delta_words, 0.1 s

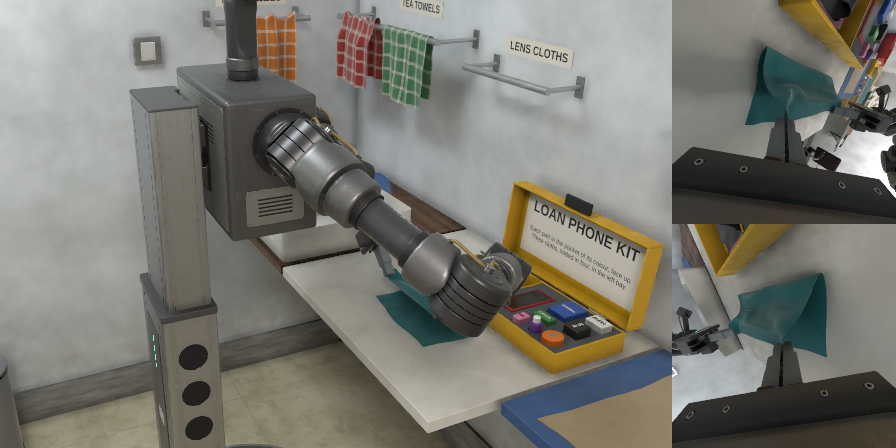R 228 801 1386, -33 66 67, 27 75 -60, 2. L 133 801 1584, 33 67 -67, 32 -75 -59, 2. Base. Camera 1648, 0 39 92, 100 -1 0

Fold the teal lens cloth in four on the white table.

R left 12 down 22 near 9 tipnear 3 tipright 2 close 2 L left 12 down 23 near 7 tipaway 4 cw 1 tipleft 1 close 2 B500500500
